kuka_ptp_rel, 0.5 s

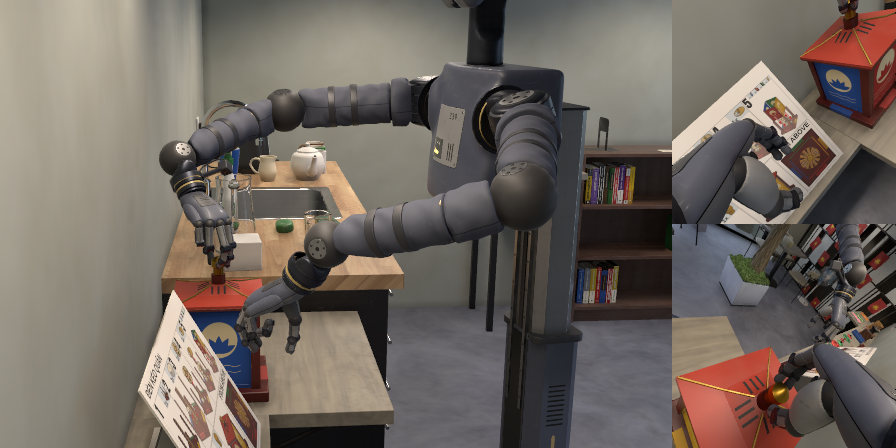R joints 86 21 -103 58 -43 71 89, 574 -61 266, -2 7 -100, -43 90 7, 26, tips 15 25 124, 24 67 126, 7 66 125, -9 40 66, -21 39 59. L joints 67 65 -91 103 74 -34 14, 521 250 203, -7 -12 -99, -87 50 0, 44, tips 15 -17 124, 23 -76 126, 6 -77 126, -10 -40 66, -22 -39 59. Torso joints 876. Base. Camera 771 1583 735, -25 -94 -23, -97 26 1

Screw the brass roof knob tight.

R: PTP_REL {A1 -0.93, A2 -7.10, A3 0.33, A4 -11.67, A5 -0.64, A6 12.61, A7 -12.45}
R: GRIP(6.6)
R: SET_thumb({thumb_x 0.8, thumb_y 15.3, thumb_z -4.7})
R: SET_index({index_x -0.9, index_y -6.9, index_z -2.2})
R: SET_middle({middle_x -1.0, middle_y -6.3, middle_z -2.2})
R: SET_ring({ring_x -0.5, ring_y -0.1, ring_z -2.1})
R: SET_little({little_x -0.2, little_y 0.0, little_z -2.2})
L: PTP_REL {A1 0.00, A2 -0.08, A3 0.00, A4 -0.15, A5 0.13, A6 0.00, A7 -0.13}
L: GRIP(43.6)
